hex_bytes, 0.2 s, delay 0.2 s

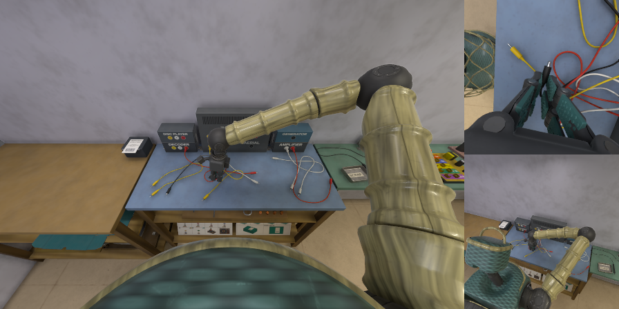R -72 596 434, -11 99 1, 14 0 99, 11. Base. Head 0 46. Camera 681, 0 72 70, 100 0 0

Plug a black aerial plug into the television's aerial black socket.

65D9857A278B7F9BCCFFF800800800800800
